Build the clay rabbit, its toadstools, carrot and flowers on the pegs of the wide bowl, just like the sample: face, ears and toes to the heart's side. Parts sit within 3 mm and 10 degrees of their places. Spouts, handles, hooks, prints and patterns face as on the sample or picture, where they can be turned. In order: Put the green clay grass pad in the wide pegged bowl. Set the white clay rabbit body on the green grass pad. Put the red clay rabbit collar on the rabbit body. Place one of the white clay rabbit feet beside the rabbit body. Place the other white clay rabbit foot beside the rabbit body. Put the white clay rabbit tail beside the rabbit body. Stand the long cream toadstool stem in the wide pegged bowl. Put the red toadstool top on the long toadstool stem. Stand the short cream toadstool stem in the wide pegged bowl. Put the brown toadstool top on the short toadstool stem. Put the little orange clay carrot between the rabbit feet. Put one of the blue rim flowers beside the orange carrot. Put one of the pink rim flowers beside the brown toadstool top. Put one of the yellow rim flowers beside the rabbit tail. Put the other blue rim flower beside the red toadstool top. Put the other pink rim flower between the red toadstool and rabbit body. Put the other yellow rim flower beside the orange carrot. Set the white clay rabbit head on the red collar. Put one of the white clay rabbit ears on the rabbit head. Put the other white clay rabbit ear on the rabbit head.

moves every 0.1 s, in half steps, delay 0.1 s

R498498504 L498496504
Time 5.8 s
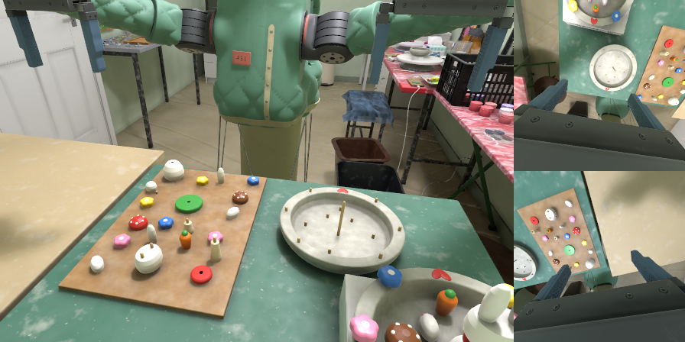C531 R422529385500600500403500526110e341493480 L553527357500600500403500526110e652491434

R489498506 L491502505
R473498508 L482508508
R449496514 L460522514
R429496521 L437538522
R417498524e468516541 L422550526e459498464
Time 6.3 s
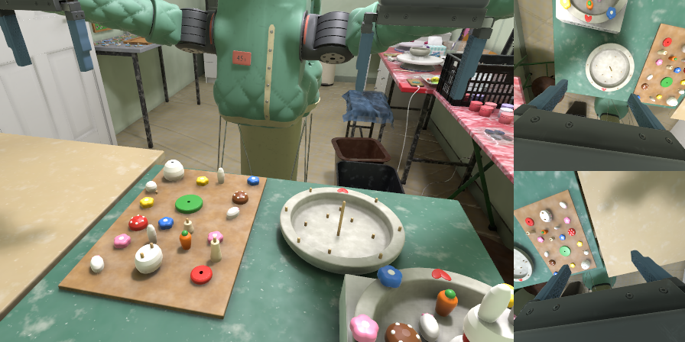C531 R413529387500600500403500526110e336495486 L545532360500600500403500526110e648491431

R414498525e467516543 L417556529500500500460e453496461
R416496526e470518542 L414556530500500500460e448500457
R416498526e471520540 L414558530500500500477e444504453
R426498522e477518534 L414560530e438506451
R443498518e484514524 L414558530e435506452
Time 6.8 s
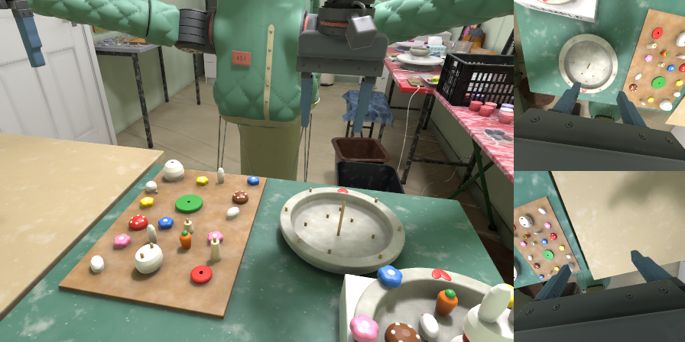C531 R391529393500600500403500526110e327499499 L522549367501600500403501525066e636490421

R465498512 L414558530e433506453
R484496507 L414558530499500502500e427510451
L415560528e425512452
L417558529e422514453
L414560530e418518453
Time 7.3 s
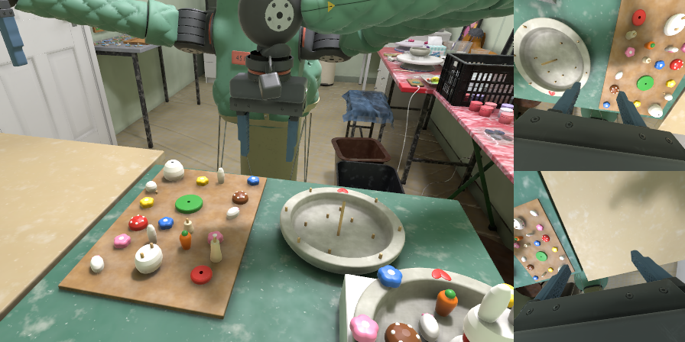C531 R386529394500600500403500526110e325500503 L499565374501600500403501525066e618491410

L414558530e414518456
L417558529e413522458
L417556529e411526459
L417558529e409528463
L420556528e408530467
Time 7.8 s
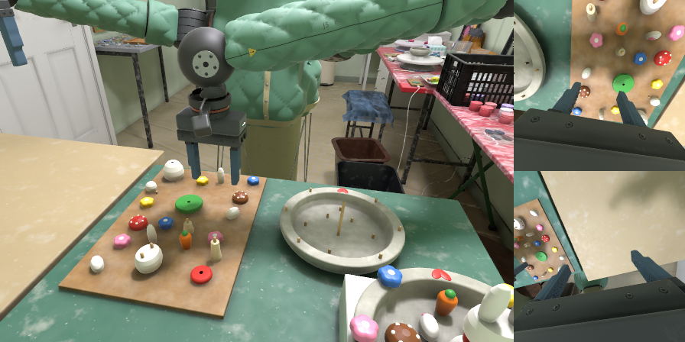C531 R385529395500600500403500526110e325500503 L475582382501600500403501526066e596495401

L437544522e424528473
L456530517e445522482
L478516511
hold
hold
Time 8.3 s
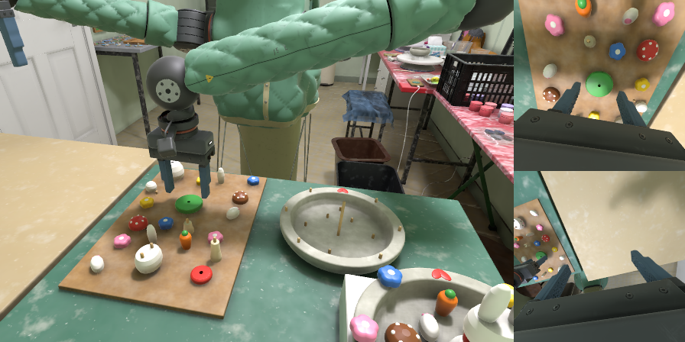C531 R386529394500600500403500526110e325500502 L464590385500600500403500526066e585498397

hold
hold
hold
L502496501
R506494502 L504494502
hold
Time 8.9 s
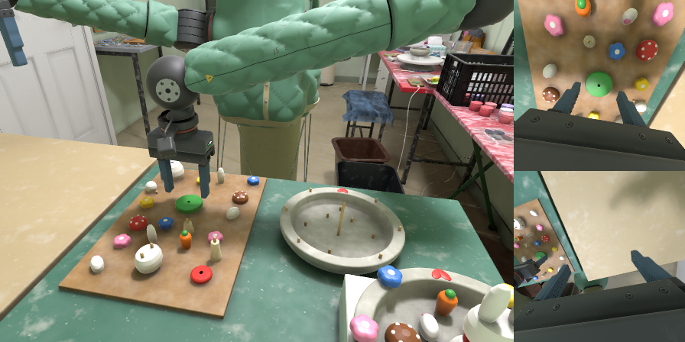C531 R385529395500600500403500526110e325500502 L464589385500600500403500526066e586498397

hold
hold
L502508501
L502518501
L502524501
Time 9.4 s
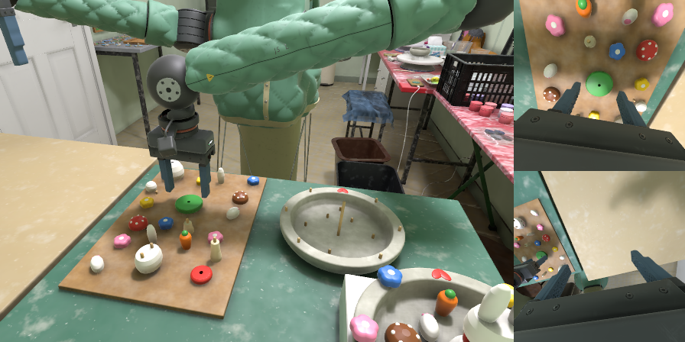C531 R386528395500600500403500526110e325500502 L465590385500600500403500526066e585499397

L502524501
L502522501
L502514501
hold
L502498501
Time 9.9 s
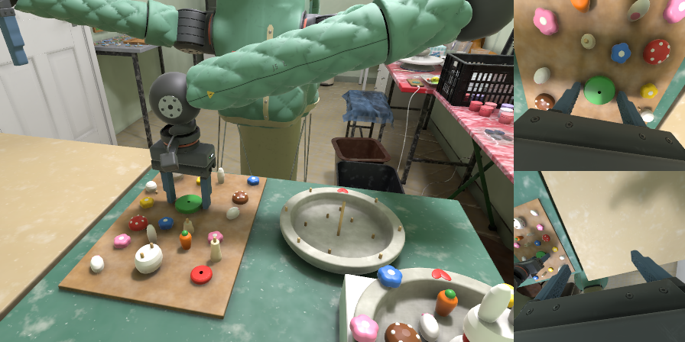C531 R386529394500600500403500526110e325500502 L465596385500600500403500526066e585502396

L502498501500500500482
hold
hold
hold
L501494503
L501484503500500500492
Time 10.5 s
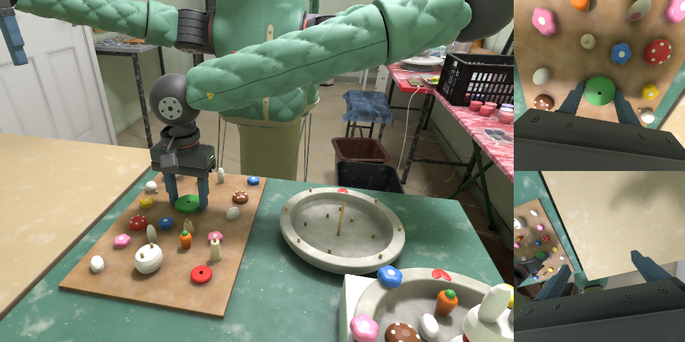C531 R386529395500600500403500526110e325500502 L465596385500600500403500526055e585502396

L506472500
L526464494e519490506
L548462487e543488511
L576464479e567494517
L595468474e580500522
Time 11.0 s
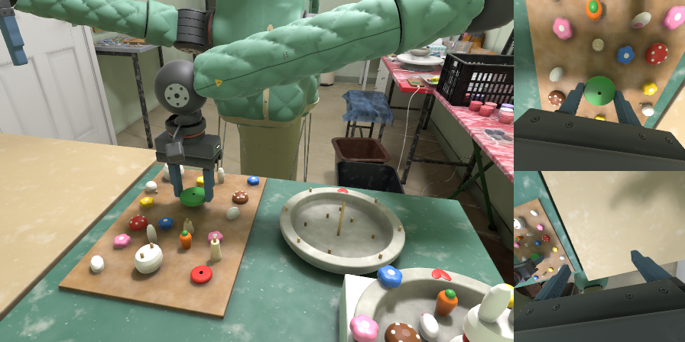C531 R386528395500600500403500526110e325499502 L471589383500600500403500526055e595498399

L602470473e584502526
L605472472500500500500e586506529
L603472471e585510530
L603474471e578510532
L603474471e576510536
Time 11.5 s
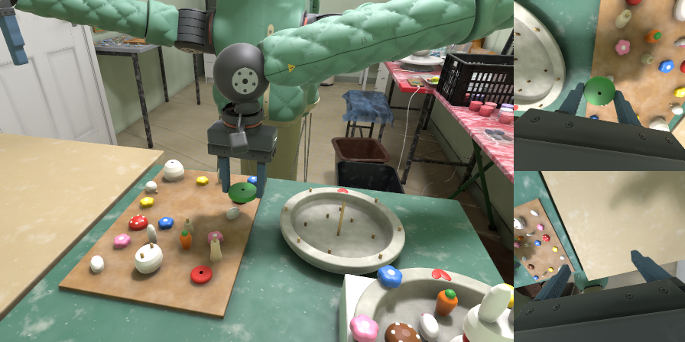C531 R386528395500600500403500526110e325499503 L498582375500600500403500526055e620498409

L600472472e570510535
L600472472e567512536
L600474472e563514537
L598478473e558516537
L585484477e548516530
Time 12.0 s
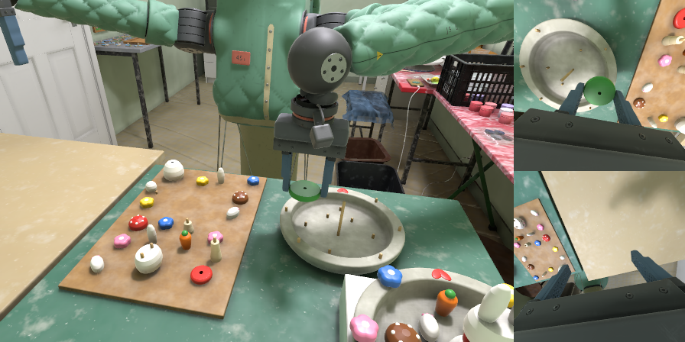C531 R386529395500600500403500526110e325500502 L525576367500600500403500526055e641501421

L558498485
L532508491
L512508498
hold
hold
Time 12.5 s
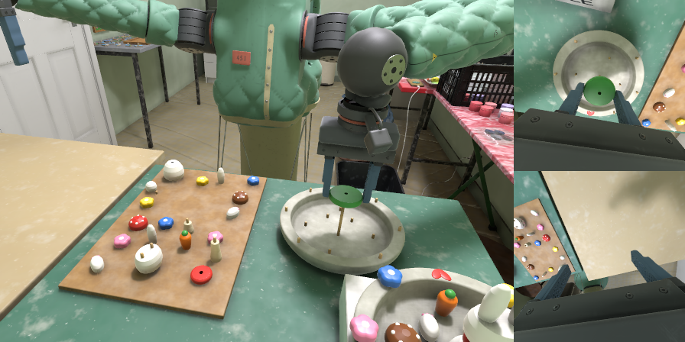C531 R386529394500600500403500526110e325499502 L537576364500600500403500526055e646503425

hold
hold
hold
L497496501
hold
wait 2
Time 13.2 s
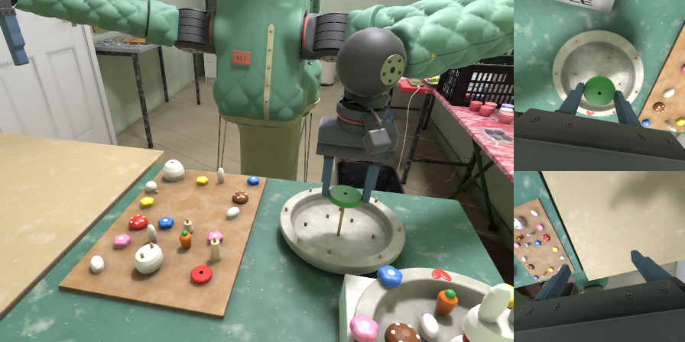C531 R386528394500600500403500526110e325499502 L536576364500600500403500526055e646503424

L500500504
L500502504
L501504503
L501504503
L501506503
L501506503
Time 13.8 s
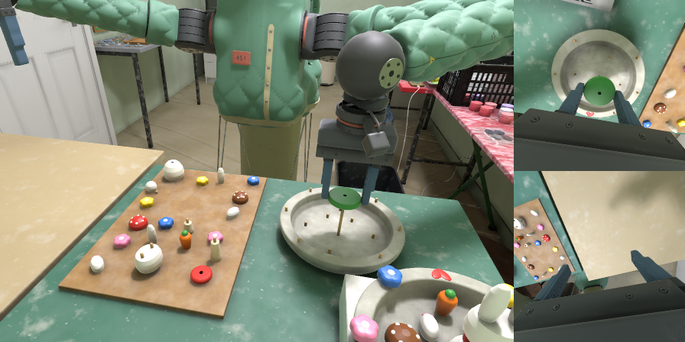C531 R386528394500600500403500526110e325499502 L536578364500600500403500526055e646504424

L499506502
L498508504
L498504504
hold
hold
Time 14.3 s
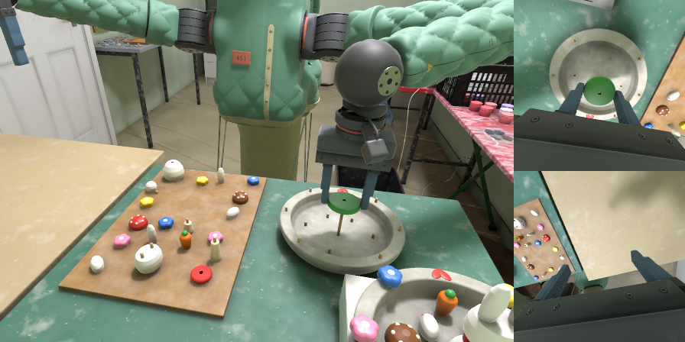C531 R386528394500600500403500526110e325499502 L536580364500600500403500526055e646505424

hold
L501508503
L501522503
L498532504e486512486
L498534504e486510486
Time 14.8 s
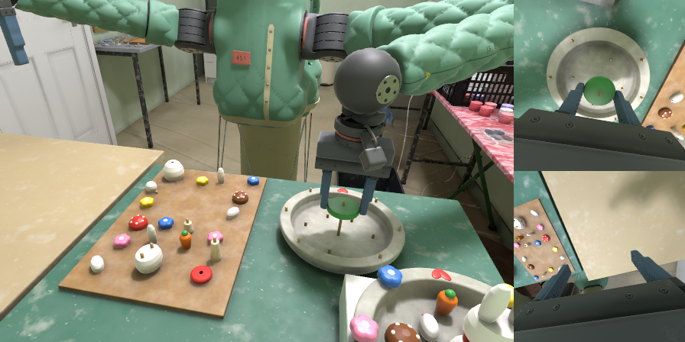C531 R386528395500600500403500526110e325500502 L536584364500600500403500526055e646506423

L498536504e486512486
L499538502
L499534502
L499528502
L500522504
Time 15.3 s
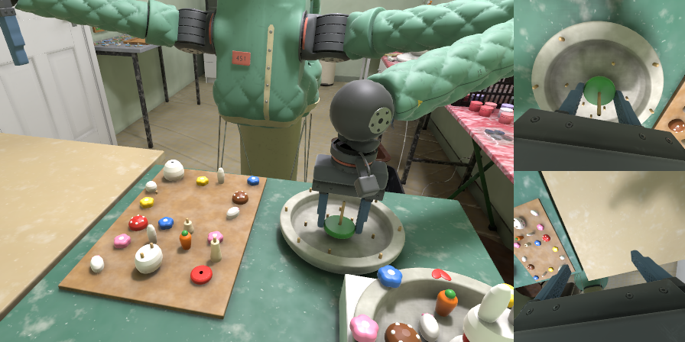C531 R386528394500600500403500526110e325500502 L536595364500600500403500526055e645510422

L501514503500500500510
L499504502500500500509
hold
L499498502
L501494503
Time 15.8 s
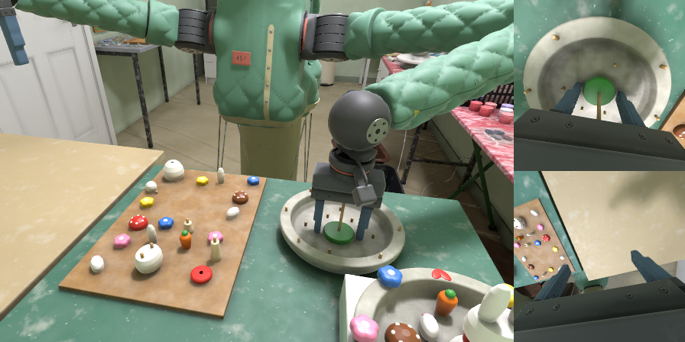C531 R386528395500600500403500526110e325500502 L536597364500600500403500525064e645511421

L501482503
L499466502
L497438503e492478499
L493414508e489468500
L482410512e487464499
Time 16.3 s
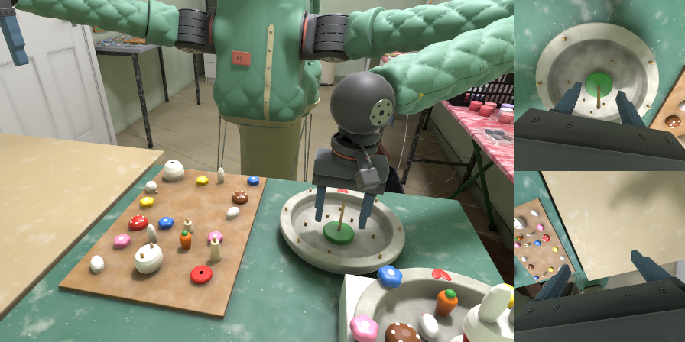C531 R386528394500600500403500526110e325499502 L536585364500600500403500526064e646506423

L473424519
L456450527
L441474534500500500495
L423492544e443482464
L411498554e431478459
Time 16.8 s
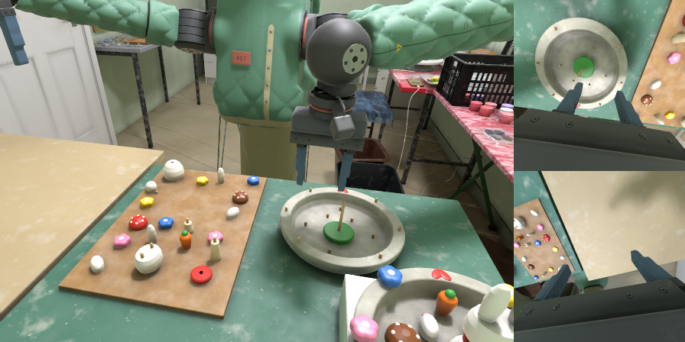C531 R386528394500600500403500526110e325500502 L522574372500600500403500525059e638499420

L403500557e423480456
L403498557e419482456
L406500556e416486457
L406500556e412488457
L405502558e406490459
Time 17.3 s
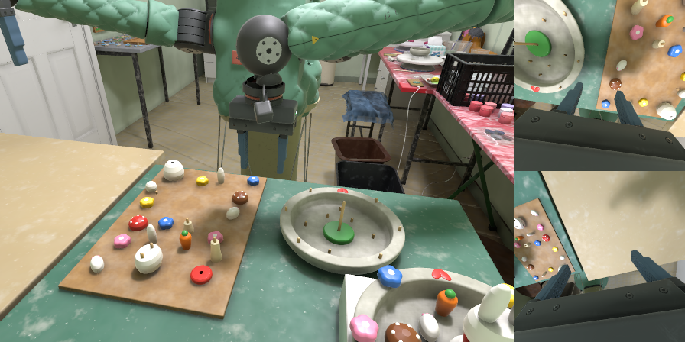C531 R386528395500600500403500526110e325499502 L496575387501600500403501526059e618493409

L406500556e405492463
L406500556e403492467
L406500556e398492469
L407500557e399496472
L408500555e398498475
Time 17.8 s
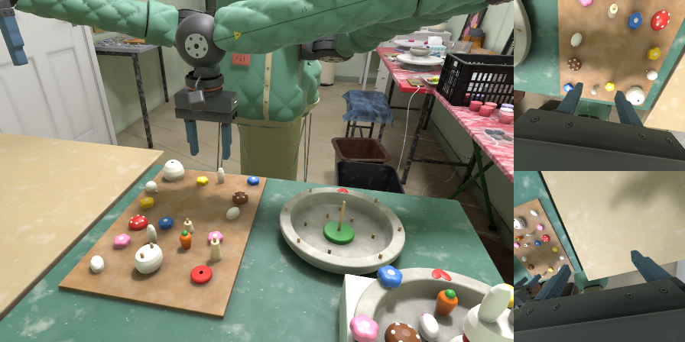C531 R386528395500600500403500526110e325499502 L470575402501600500403501526059e592488402

L414500551e400500481
L419502549e405502485
L442518537
L463534526
L485540511
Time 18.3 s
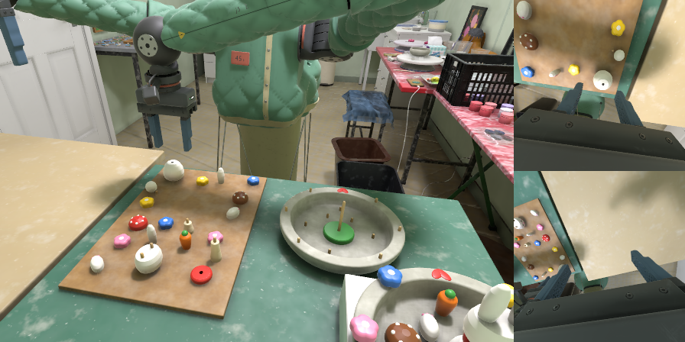C531 R386529395500600500403500526110e325499502 L452580412501600500403501525059e572488399

L497534503
L501520503
hold
hold
hold
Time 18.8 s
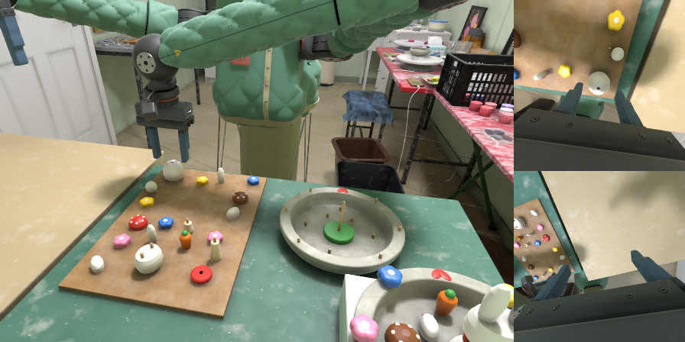C531 R386528395500600500403500526110e325499502 L451585413500600500403500526059e570491397

hold
hold
L504498500
L507498499
hold
hold
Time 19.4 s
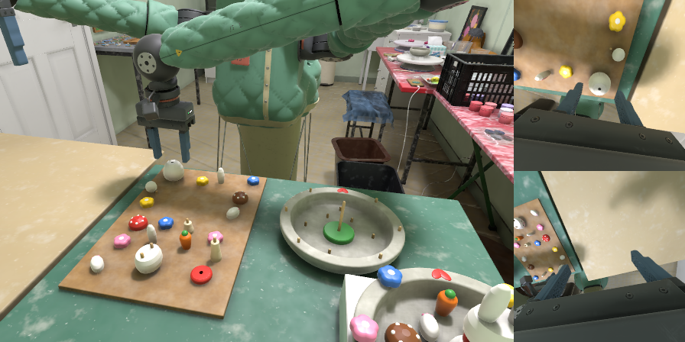C531 R386529395500600500403500526110e325499502 L451585412500600500403500526059e571491397

hold
L501510503
L499526502e486518492
L502536501
L502538501
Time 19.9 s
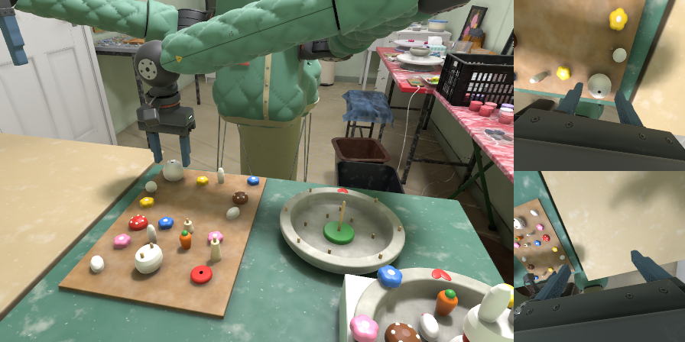C531 R386528395500600500403500526110e325499502 L451590412500600500403500526059e569493397

L502532501
L502520501
L502508501
hold
hold
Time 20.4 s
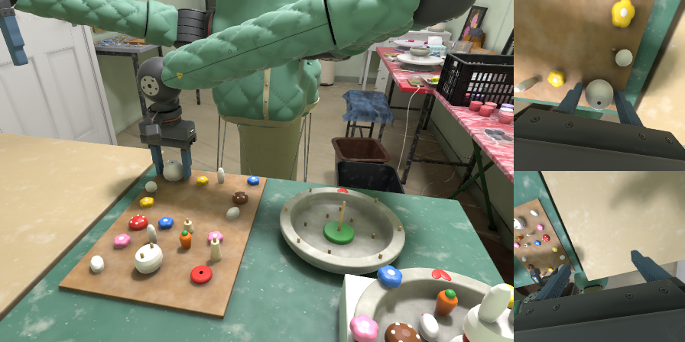C531 R386528395500600500403500526110e325499502 L451596412500600500403500526059e568497396

L502498501500500500481
hold
hold
hold
L504494502
L504484502
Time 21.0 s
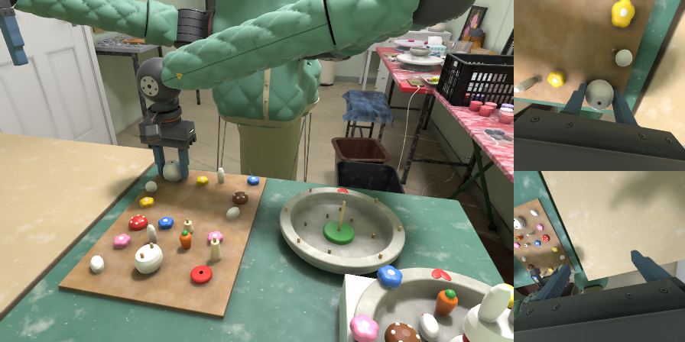C531 R386529395500600500403500526110e325499502 L451595412500600500403500526046e569497396

L506470500
L521460491e524486505
L541456480e542486509
L564458466e567494510
L584466454e586502512
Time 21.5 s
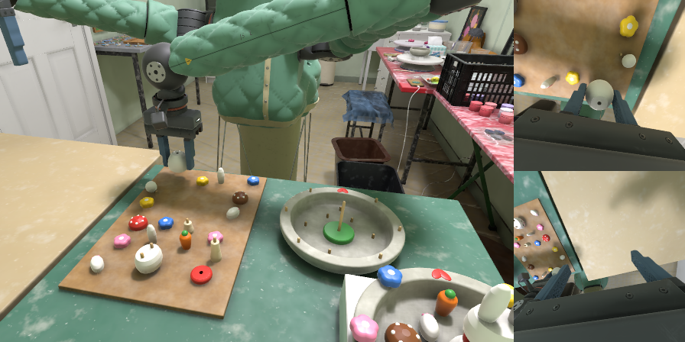C531 R386529395500600500403500526110e325499502 L459586408500600500403500526046e579492398

L591472451e592506514
L592476449e588508517
L592480449e587512520
L595480448e588514523
L594482450e583516525
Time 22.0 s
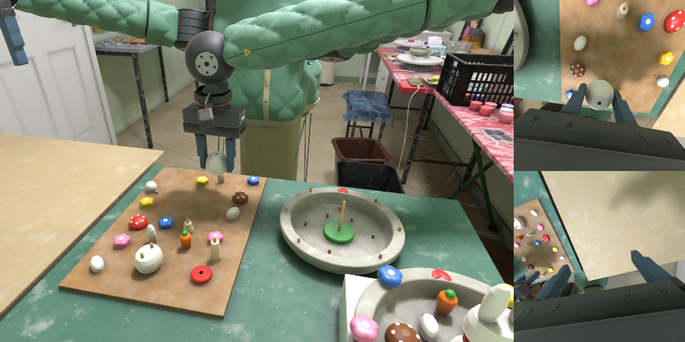C531 R386529395500600500403500526110e325500502 L484581394500600500403500526046e606493404

L592482449e578518526
L595482448e575516528
L596480446e570512531
L595480448
L592480449
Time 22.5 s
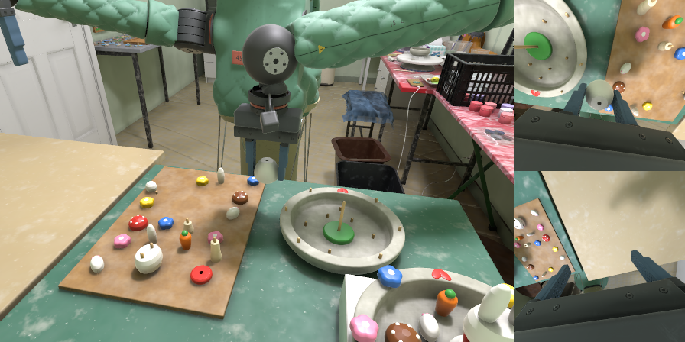C531 R386529395500600500403500526110e325500502 L509576379500600500403500526046e628496414

L592482449e557520530
L592482449e552516530
R501496503 L589486452e545518527
L581492455e538518522
L558504470e521518511
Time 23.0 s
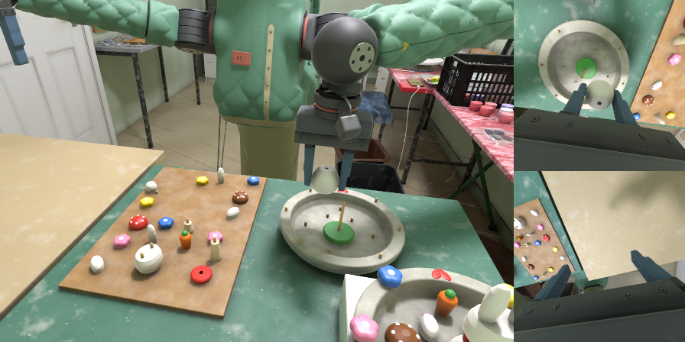C531 R386528395500600500403500526110e325500502 L533573366500600500403500526046e644501424

L530510484e504512500
L510508496
hold
hold
L499496502
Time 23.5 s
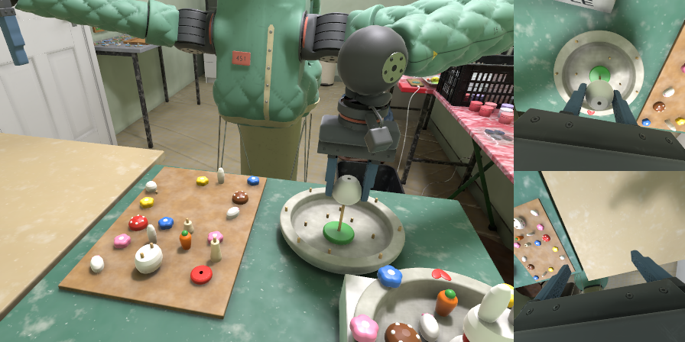C531 R386528395500600500403500526110e325500502 L537575364500600500403500526046e646502425

hold
hold
L497496503
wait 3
L499498502
L501500503
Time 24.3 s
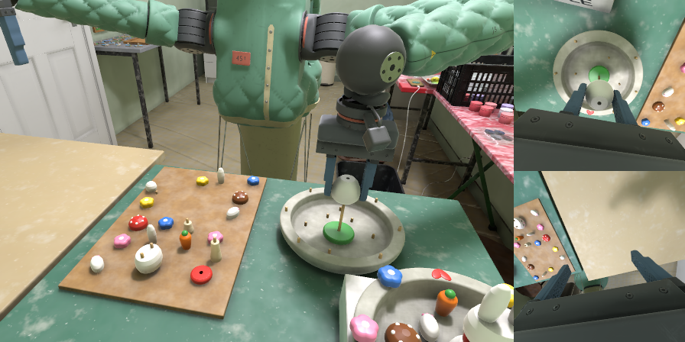C531 R386528395500600500403500526110e325500502 L536575364500600500403500526046e646502425

L501504503
L501506503
L501506503
L499504502
L499506502
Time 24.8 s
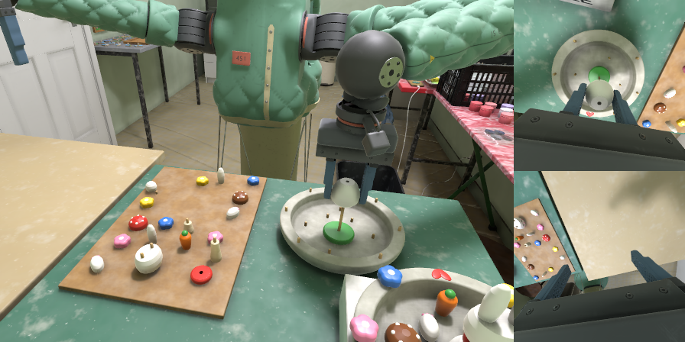C531 R386528395500600500403500526110e325500502 L536577364500600500403500526046e646503425

L500508504
L500504504
hold
hold
L498510504
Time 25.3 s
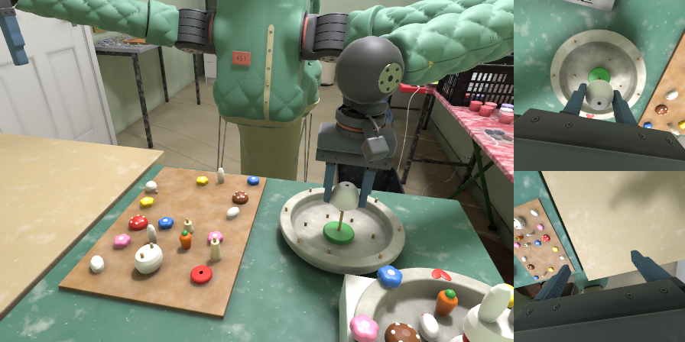C531 R386528394500600500403500526110e325500502 L536579364500600500403500526046e646503424

L498524504
L500536504
L500540504e490512487
L498540504
L498536504
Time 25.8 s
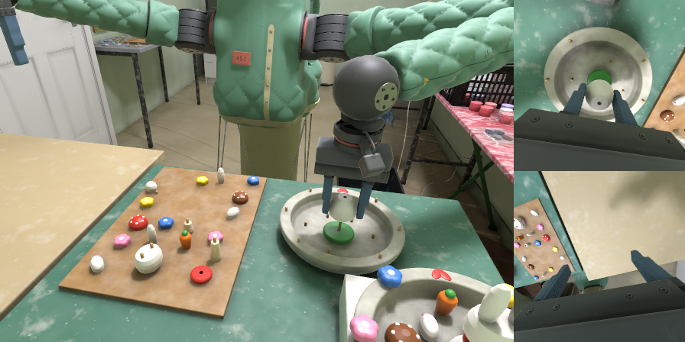C531 R386528394500600500403500526110e325500502 L536587364500600500403500526046e645506423

L498526504
L500518504499500502510
L500508504500500500509
L498502504500500500500
hold
